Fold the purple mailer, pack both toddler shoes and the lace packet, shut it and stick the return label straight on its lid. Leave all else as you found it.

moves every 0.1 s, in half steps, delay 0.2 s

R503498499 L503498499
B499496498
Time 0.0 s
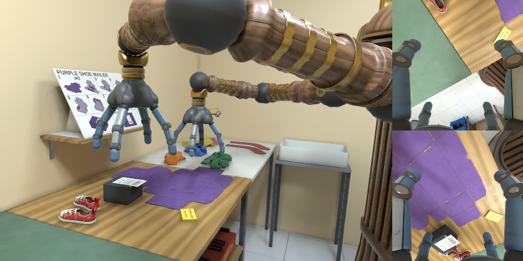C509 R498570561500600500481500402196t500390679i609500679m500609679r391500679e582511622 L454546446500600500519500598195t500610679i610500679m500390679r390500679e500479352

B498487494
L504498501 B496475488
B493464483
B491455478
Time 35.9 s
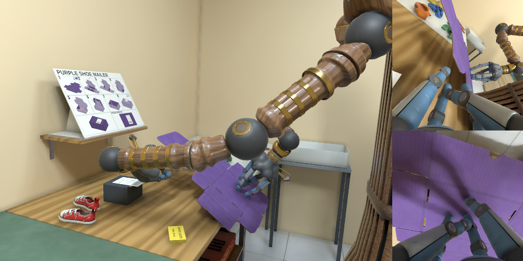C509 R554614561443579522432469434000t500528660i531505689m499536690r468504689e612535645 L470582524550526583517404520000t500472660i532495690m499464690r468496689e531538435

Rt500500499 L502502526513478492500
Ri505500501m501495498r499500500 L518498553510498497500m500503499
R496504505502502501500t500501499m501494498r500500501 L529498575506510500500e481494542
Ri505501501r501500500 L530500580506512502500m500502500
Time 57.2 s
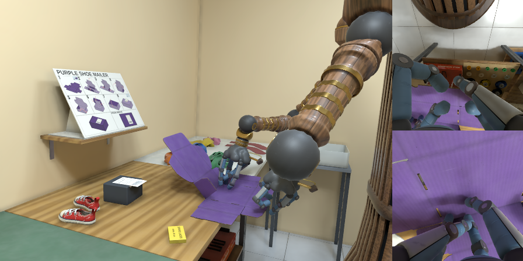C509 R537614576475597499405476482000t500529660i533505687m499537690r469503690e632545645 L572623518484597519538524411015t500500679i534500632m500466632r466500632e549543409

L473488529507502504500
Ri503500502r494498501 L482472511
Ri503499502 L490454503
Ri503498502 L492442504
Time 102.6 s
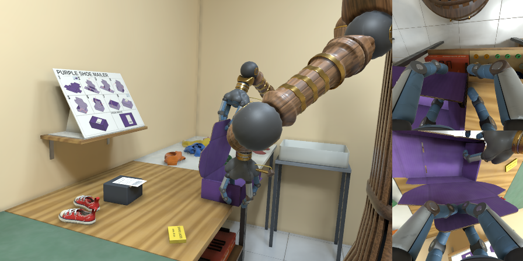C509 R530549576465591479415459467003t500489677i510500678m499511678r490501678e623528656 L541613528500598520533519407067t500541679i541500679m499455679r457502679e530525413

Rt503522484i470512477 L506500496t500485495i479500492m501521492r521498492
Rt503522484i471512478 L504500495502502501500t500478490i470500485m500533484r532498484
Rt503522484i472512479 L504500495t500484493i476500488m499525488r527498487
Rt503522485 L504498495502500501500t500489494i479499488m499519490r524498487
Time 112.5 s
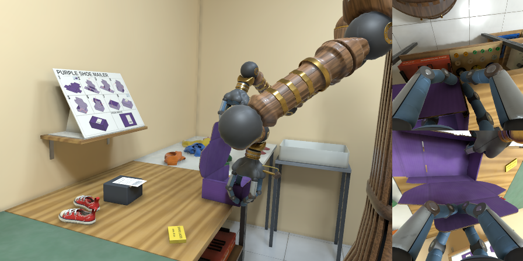C509 R530549576465591479415459467003t500488677i510500678m499511678r490501678e623528656 L543615523481598496528501404019t500518669i513501667m504480670r482505669e525528430

Rt504522485 L499498496520500490500
Rt504522485i472511480 L499498496520500490500t500496499i485498491
Rt504522485i471511479 L499496497520500490500m496518488
Rt504522484i471511478 L499496496520500490500i485498489r517495489
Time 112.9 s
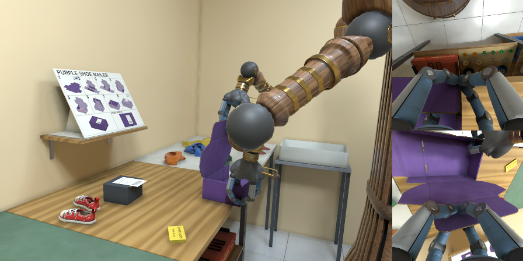C509 R530549576465591479415459467003t500488677i510500678m499511678r490501678e623528656 L542615523489599513529515406010t500512668i512502669m504483671r484505669e530525414

Rt504522484 L501498496520500490500
Rt504522484 Lm496519487
Rt504522484 Li486498490m496518487
Rt504522484 L500498500503500499500
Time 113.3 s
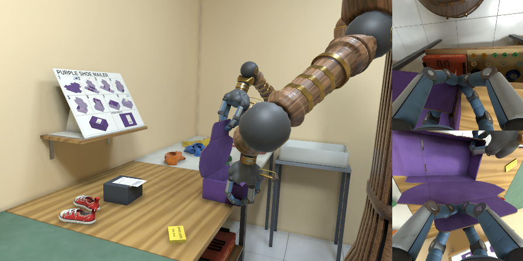C509 R530549575465591479415459467003t500488677i510500678m499511678r490501678e623528656 L542615523495597524530524408010t500512668i512502669m504482671r485506669e534524406

Rt504522485
Rt504522484
Rt504522484
R502498501500500500500t503516490i478506486m500467475r528499480
R497498503498502495500t501505497i493502496m500489494r509500495
R490498505496502492500t500499500i501500500m500501500r499500500
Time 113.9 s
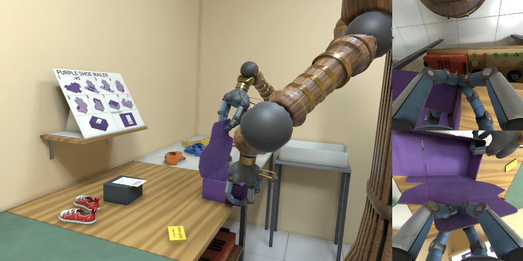C509 R530549576465591479415459467003t500489677i510500678m499511678r490501678e623528656 L542615523495597525530525408010t500512668i512502669m504482671r485506669e535524405

R488498504495500490500t500499500r499500500
R490498505495500490500t500499499i502501499m500501499r499500499
R489498507495502490500t500498499i502501499m501501499r499500499
R489498507495502490500t500493500i509501500m501506499r492499499
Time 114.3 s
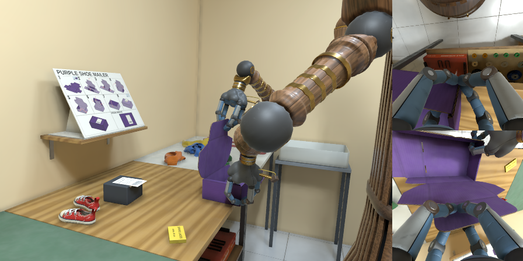C509 R528549576470592477412463469008t500486677i512499678m498514679r487501679e620527656 L542615523496597525530525408010t500512668i512502669m504482671r485506669e535524405

R489496507495500490500t500485501i516501500m501512500r484499499e485488501
R492490506494500492500t500486502i515501501r485499500e484482503
R497468503t500493501i509500501m501508501r491499501
R500444500t500500501i503500501m501504501
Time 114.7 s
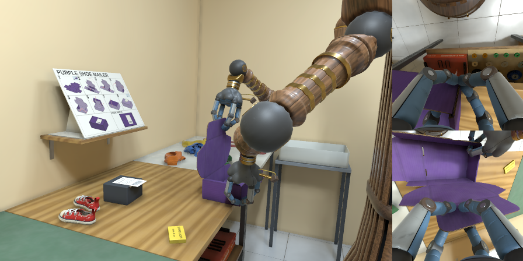C509 R525549578477594473409470471020t500479677i519500677m499519677r481501677e616525656 L542615523496597525530525408010t500512668i511502668m503483671r485506669e535524405

R503434499i500500501r500500501
R510438495
R531450483e490458518 L506498500500498500500
R554462472e503450528 L510498501500496500500
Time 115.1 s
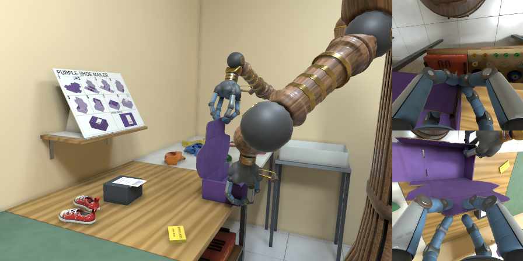C509 R525539578479594472409471472034t500473679i528500679m500526678r472500678e612519657 L542615523496597525530525408010t500512668i511501668m503483671r485506669e535524404

R570476467e512470521 L512498502502494501500
R570492463499502497500e511498506 L510498501502494501500
R542516470498516495500 L509500499500494500500
R512538479495528490500 L509500499500494500500
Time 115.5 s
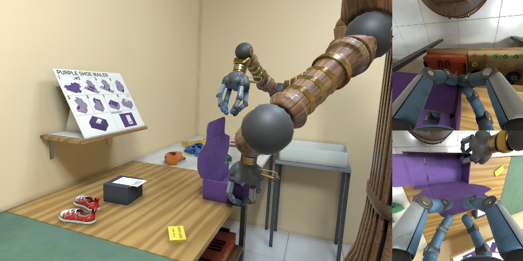C509 R535530573478594472409471471034t500473679i528500679m500527679r472500679e612510662 L544615523495597525533525409010t500512668i511501668m503483671r485506669e536525404

R500548481495532490500 L508500501
R500546481495532490500 L508498501502496501500
R503544480495532490500
R503544478497534490500
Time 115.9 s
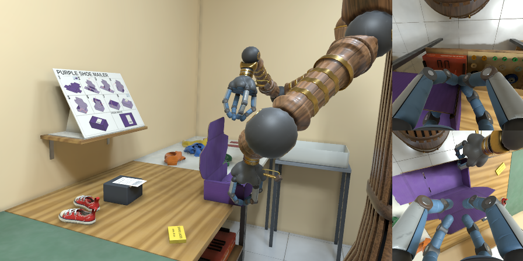C509 R540538567479594474403476493034t500473679i528500679m500527679r472500679e613518658 L545615523494597524537525410010t500512668i511501668m503483671r485506669e538528405

R501544477496534492500e495530477
R500544477496532492500
R499544478496532492500 L502498501
R500544477496534492500
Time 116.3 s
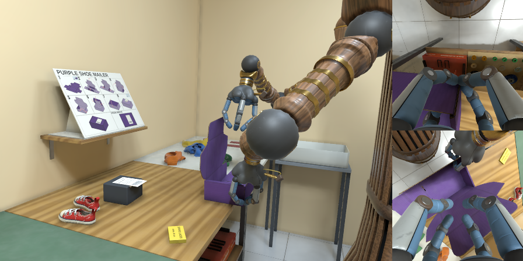C509 R540547563480595476403483516034t500473679i528500679m500527679r472500679e612524654 L546615523494597524538525411010t500512668i511502668m503483671r485506669e538528404

R500542477496534492500
R501542477497532490500
R500544477497532490500e500532470
R498544474496532492500e500532470
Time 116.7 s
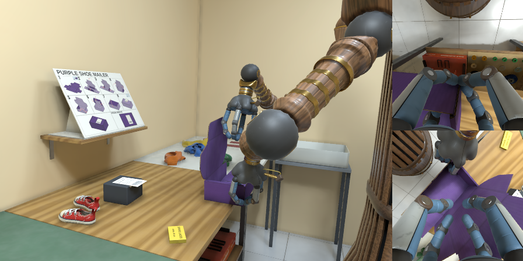C509 R539559557481596479410492544034t500473679i528500679m500527679r472500679e612534646 L546615523494597524538525411010t500512668i511501668m503483671r485506669e538528404

R498542474496532492500e500534468
R495544477496530492500e503532467
R486556480498518495500e505528472
R477568481498508499500e503522478
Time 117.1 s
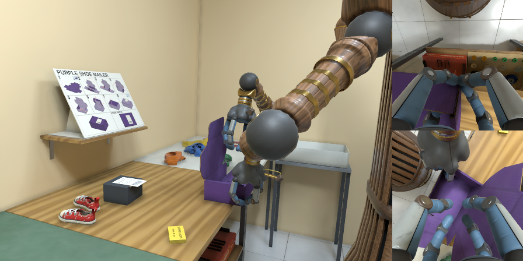C509 R538569552483597480424499565034t500473679i528500679m500527679r472500679e612542638 L546615523494597524538525411010t500512668i511501668m503483671r485506669e538528405

R474572483499502502500
R475564487
R486536493
hold
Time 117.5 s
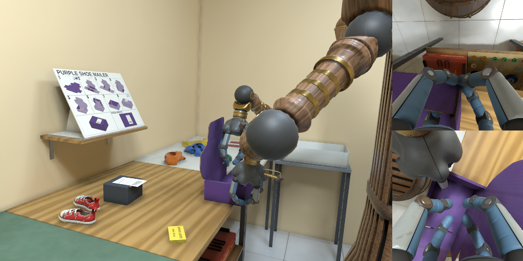C509 R533583548483597481428502570034t500473679i528500679m500527679r472500679e613545634 L546615523494597524538525411010t500512668i511501668m503483671r485506669e538528404

hold
hold
hold
hold
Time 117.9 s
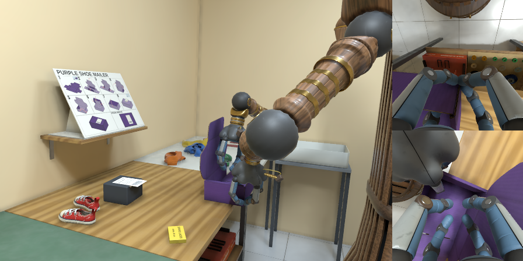C509 R531587547483597481428501569034t500473679i528500679m500527679r472500679e613547633 L546615523494597524538525411010t500512668i511501668m503483671r485506669e538528404

R500498500
hold
hold
hold
Rt500504500i500500501m500501501r500500501
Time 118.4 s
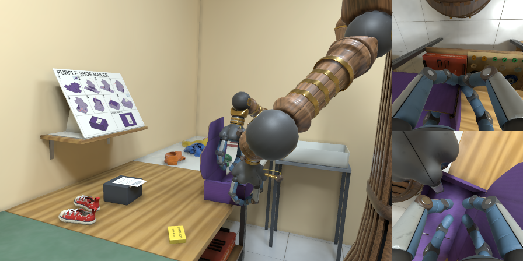C509 R531587547483597481428501569034t500473679i528500679m500527679r472500679e613547633 L546615523494597524538525411010t500512668i511501668m503483671r485506669e538528404

Rt500517499i496502501m500502505r499501505
Rt500540491i501503507m499504508r491502510
Rt500548483i510504510m499502508r494503509
Ri503504507m499503506r499503505
Rm500497502r507502500
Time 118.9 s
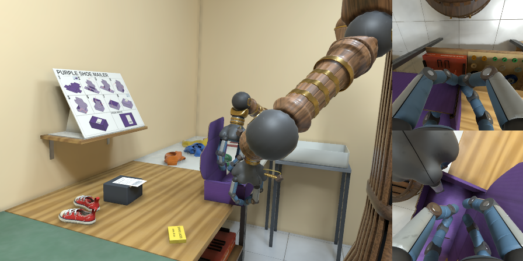C509 R531587547483597481428501569012t500499676i528502684m500531685r466501687e613547633 L546615523494597524538525411010t500512668i511501668m503483671r485506669e538528404

Rt500508494i495501500r504501500
Rt500503498i499500500m500498500
Rt500505496r499500501 Lt500497497i487498490
R498504489t500505495m500499500 L504498501499500502500t500496497
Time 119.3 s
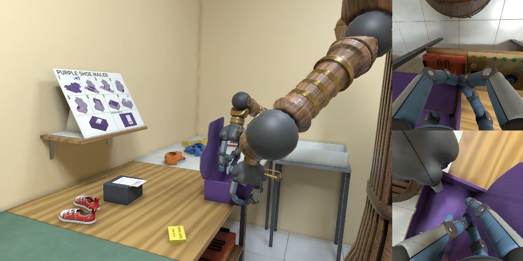C509 R531587547483597481428501569000t500525663i531505689m499532689r469504689e613547633 L546615523494597524538525411010t500512668i511501668m503483671r485506669e538528404

R491510471 L504498501495500502500m497518488
R488514466t500503497 L503500503493500502500
R489518469t500501499e479500482 L503500503492500504500
R494520479t500503497 L503498503
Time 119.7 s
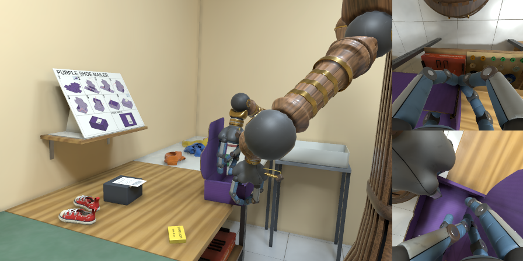C509 R529589543483597481428501569000t500527662i531505689m499535690r468504690e611547631 L546615523493597522538523410010t500512668i511502668m503483671r485506669e537528406

R501520492t500503498
R504518499t500502498
R504516501t500503498
R502514501t500504496
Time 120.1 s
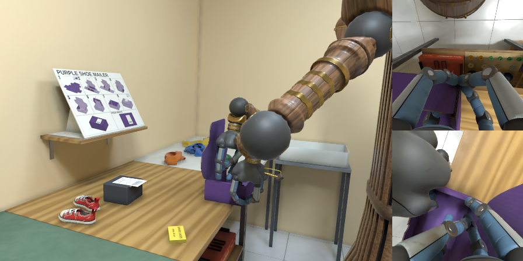C509 R528594539483597481428501569000t500526662i532505689m499535690r468504690e609548628 L546615523491598519537521410010t500512668i511502668m503483671r485506669e536529409

R502516501t500503497
R501518503t500504496
Rt500502498i499501500 Lr517496489
Rt500501499 L500496500500500500500t500499500i491498494m497513491r513496492
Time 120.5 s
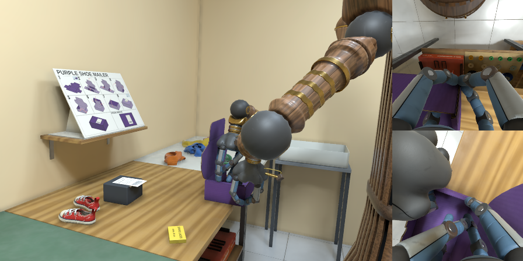C509 R528595539481596479428501569000t500526662i532504689m499535690r468504690e611549627 L546615523491598519537521410009t500512668i511502668m503483671r485506669e536529409

R502516501504500495500m500498499 Lt500511505i506498502m497499500r498496501
Rt500504496i499503500 Lt500523510i522498509m497483507r482496508
Rt500505496m500498500 Lt500525510i527498510m497479508r476496509
Rt500505496m500498500 Li524499509m497477508r475495509
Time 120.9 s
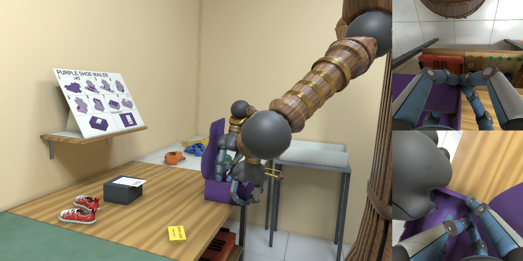C509 R528595539480596479427500569000t500526662i532504689m499534690r468504690e612550628 L546615523492598519537520410016t500517671i513501669m503482671r484506670e535529409

Rt500501499m500498500 Li512500504m499489504r488497504
Rt500503498m500496499 Li504500501m500496501r496498501
Rt500502498m500497499 Lm500501500r501500500
Rt500503497i501502500m500497499
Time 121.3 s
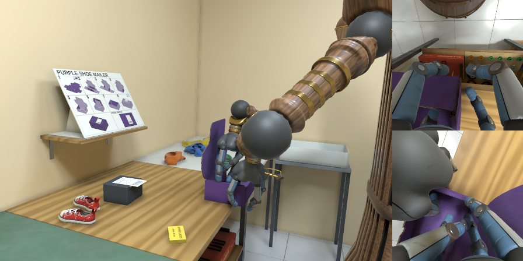C509 R528595539480596479427500569000t500527662i531505689m499536690r468504690e612550628 L546615523491598519537521410059t500538679i539500679m500460680r460500679e536529409

hold
Rm500498500 L502498501
Rt500502498
Rt500501499
Ri501503501m500496499
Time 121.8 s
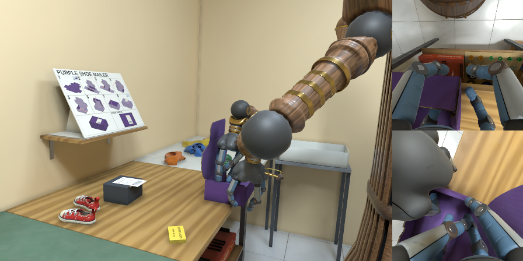C509 R528595539480596479427500569000t500527661i531505689m499536690r468504690e611550628 L546615523491598519537521410058t500539679i539500679m500461679r461500679e535529409

Rt500501499
hold
Rt500501499i500503500
Ri498503499
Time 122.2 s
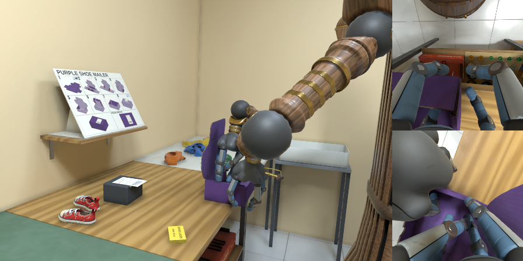C509 R528595539480596479427500569000t500526662i531505690m499535690r468504690e611550628 L546615523491598519537521410058t500539679i539500679m500461679r461500679e535529409

Rt500501499i498503499
Rt500504497
Ri503502500
R506502506t500502498i505502501
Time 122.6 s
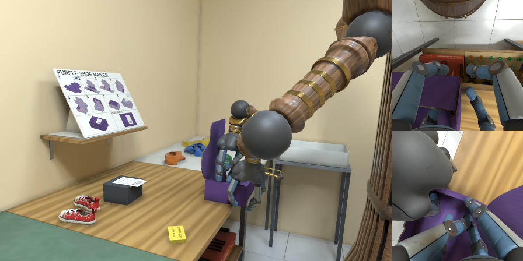C509 R528595539481596479427500569000t500526662i530505689m499535690r468504690e611550628 L546615523491598519537521410058t500539679i539500679m500461679r461500679e535529409

R513482511e487488506
R524468523503498497500m500498499e499484521
R536466542503494499500i499500499e522484535
R545474560502492501500t500501499i497498499e542488544
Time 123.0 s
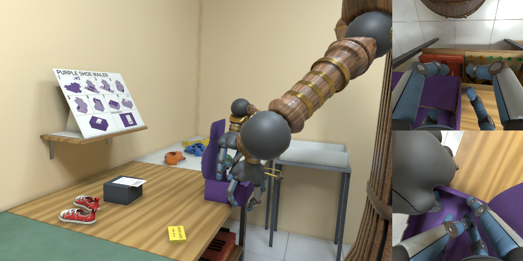C509 R530593540482596480427501569000t500527661i535507690m499535690r468504690e611549629 L546615523492598519538521410058t500539679i539500679m500461679r461500679e535529409

R549484572502490501500e557488551
R552490577502488501500e564484554
R551492579504488499500m500498500e567480552
R551492579504488499500e569476551
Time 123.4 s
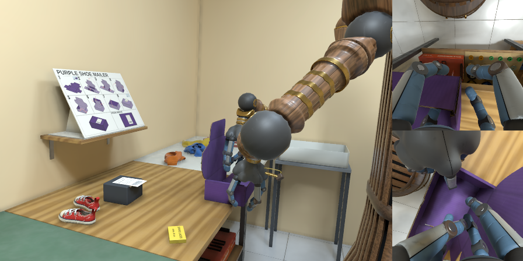C509 R539588554482596480423498564000t500527661i533506689m499535689r468504690e621547638 L546615523491598519537521410058t500539679i539500679m500461679r461500679e536529409

R550490576502486501500e571474552
R538494555502490501500e551480536
R517498525
hold
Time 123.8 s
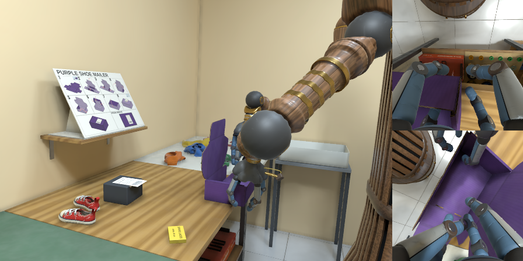C509 R550586572482596480417496556000t500526661i532505689m499535690r468504690e640541652 L546615524491598519537521410058t500539679i539500679m500461679r461500679e536529409

hold
hold
hold
R516502539498496499500 L504462499t500496499i497500500m500504499r504500499
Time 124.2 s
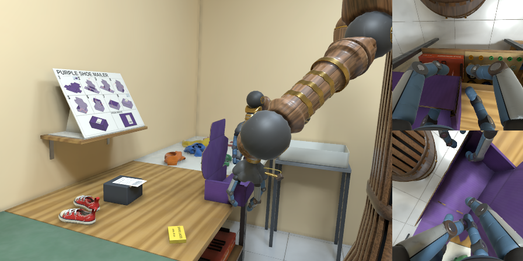C509 R550586572482597481417496556000t500526662i532505689m499535690r468504690e640541652 L546615523491598519537521410058t500539679i539500679m500461679r461500679e535529409

R528504577497492501500 L504426499i496500499m500505498r505500498
R532504591495490502500 L504414499t500490496i487500495m500515494r515500494
R532506591496490501500e578466531 L500418500498500499500t500501500i499500500m500501500r501500500
R530508591497490501500e573464529 L480434508492500497500t500495498i492500497m500508497r507500497
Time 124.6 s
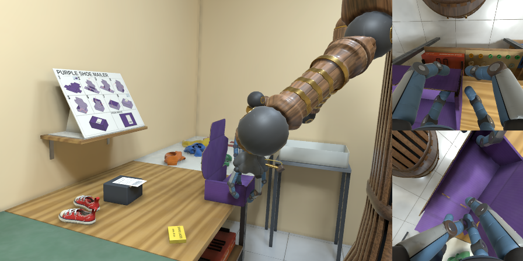C509 R554587583483596479415496552000t500526662i532505689m499535690r468504690e648538656 L546604523491598519538521410051t500535678i536500678m500465678r465500678e534527408

R527508589497490501500e566468523 L456454519487500494500t500503502i504500503m500494503r494500503
R514514589494490498500e547474516 L435476529484498490500t500498500i497500500m500502500r503500500
R497522588492490497500e521476513 L428494532485498488500t500494498i491500497m500509497r509500497
R479530581491490495500 L438518527486500491500t500502501i503500501m500497501r497500501
